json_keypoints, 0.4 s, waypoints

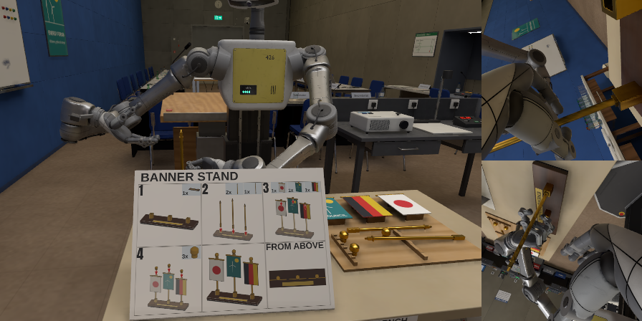R 407 -427 293, 23 91 33, -10 36 -93, 104, tips 9 -10 133, 25 112 135, 7 113 135, -11 113 131. L 501 -319 133, 11 -97 -22, 99 13 -9, 11, tips 17 -32 122, 18 -70 123, 7 -47 79, -11 -44 71. Base. Camera 1481 -293 509, -94 15 -31, 15 99 2
{"right": {"points": [379.2, -537.0, 253.0, 413.1, -449.8, 350.3, 400.2, -404.8, 235.8], "thumb": [8.8, -10.0, 133.1], "index": [24.9, 112.3, 134.9], "middle": [6.5, 112.7, 135.3], "ring": [-11.4, 113.1, 131.3]}, "left": {"points": [488.3, -202.3, 158.5, 516.5, -316.8, 131.2, 486.0, -320.8, 133.8], "thumb": [16.6, -31.7, 122.2], "index": [18.0, -70.4, 123.4], "middle": [7.1, -47.1, 79.4], "ring": [-10.7, -43.6, 70.9]}, "base": [0.0, 0.0, 0.000]}

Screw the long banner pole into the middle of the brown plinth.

{"right": {"points": [379.2, -537.4, 252.9, 413.1, -450.2, 350.2, 400.3, -405.2, 235.7]}, "left": {"points": [486.2, -174.0, 168.2, 514.2, -288.4, 140.9, 483.9, -292.4, 143.5], "thumb": [16.7, -30.9, 122.2], "index": [18.0, -69.4, 123.4], "middle": [7.1, -47.0, 80.0], "ring": [-10.7, -43.4, 70.4]}}
